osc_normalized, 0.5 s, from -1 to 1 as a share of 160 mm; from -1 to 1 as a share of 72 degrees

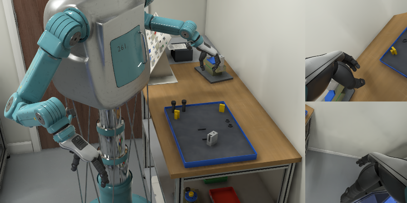R 287 -482 1093, 0 0 -100, 100 0 0, 96, tips 15 -12 123, 21 106 124, 4 106 125. L 249 489 1016, 1 1 -100, -86 -51 -1, 35, tips 15 -22 125, 24 -72 126, 7 -72 125. Base. Camera 910 -1150 1888, -44 73 -52, 86 51 -1

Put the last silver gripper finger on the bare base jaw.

[0.000, 0.000, 0.000, 0.000, 0.000, 0.000, -1.00, 0.000, 0.000, 0.000, 0.000, 0.000, 0.000, 0.000, 0.000, 0.000, 0.263, -0.804, -0.100, -0.001, 0.000, -0.210, 0.27, 0.000, 0.000, 0.000, 0.000, 0.000, 0.000, 0.000, 0.000, 0.000, 0.000, 0.000, 0.000]
